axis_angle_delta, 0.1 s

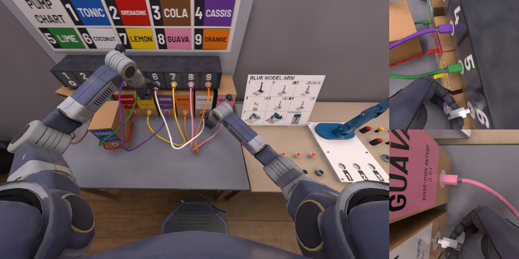R 616 -54 854, 63 63 -45, -4 -56 -83, 4, tips 14 33 124, 16 60 125, 7 45 63, -10 43 56, -22 41 51. L 640 191 1036, 59 -59 -55, -4 -71 71, 3, tips 16 -34 124, 16 -60 125, 7 -45 63, -10 -43 55, -22 -42 51. Base. Head 0 55. Camera 105 1 1450, 57 0 -82, 0 -100 0

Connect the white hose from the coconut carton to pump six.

right position: 0.9 0.0 0.1; rotation: -0.01 0.72 -0.69 1.4; gripper: 0.0; thumb: 0.5 3.1 -1.4; index: 0.6 -3.0 -1.5; middle: 0.0 0.0 0.1; ring: 0.0 0.0 0.0; little: 0.0 0.0 0.0
left position: 0.9 0.0 0.3; rotation: 0.00 0.94 0.35 4.3; gripper: 0.0; thumb: 0.5 -3.1 -1.4; index: 0.6 3.0 -1.5; middle: 0.0 0.0 0.0; ring: -0.1 0.0 0.0; little: 0.0 0.0 0.0
base: 0.0 0.0 0.0
head: 0.1 -0.1
